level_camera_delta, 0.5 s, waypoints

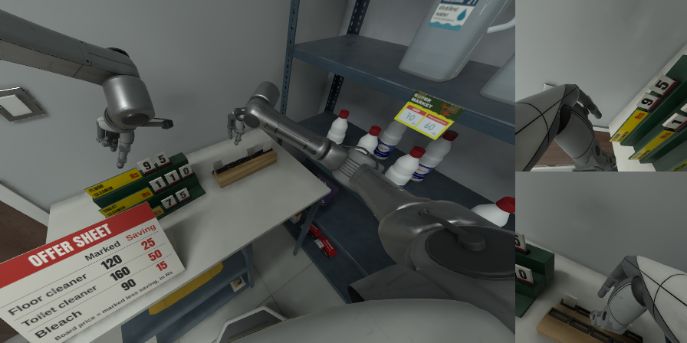R -95 452 597, -22 97 -14, -54 0 84, 14, tips 15 30 134, 16 73 135, 7 47 80, -11 43 71. L -405 360 399, -41 87 -26, 66 9 -75, 42, tips 12 -11 134, 16 -91 135, 7 -47 80, -11 -44 71. Base. Camera 657, 0 73 68, 100 0 0

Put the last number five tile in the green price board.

R500501501t500500501i500499500m500500500r500500500 L499497496499499500501t500500500i500500500m500500500r500500500 B500500500
